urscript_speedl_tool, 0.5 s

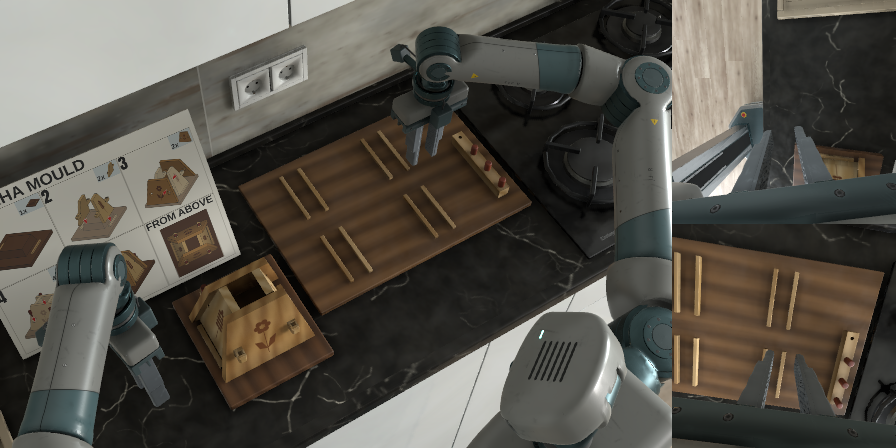R 172 1318 1011, -1 100 0, 85 1 52, 31. L -255 1223 506, 15 97 -19, -64 24 73, 33. Base. Camera 1430, 1 84 54, 100 -1 0

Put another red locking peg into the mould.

speedl(in_tool([-0.007, 0.204, 0.032, -0.01, 0.00, 0.02]), a=5) # right
rq_move(193) # right
speedl(in_tool([-0.001, 0.000, 0.000, 0.00, 0.00, 0.00]), a=5) # left
rq_move(190) # left
set_base([0.000, 0.000, 0.000])
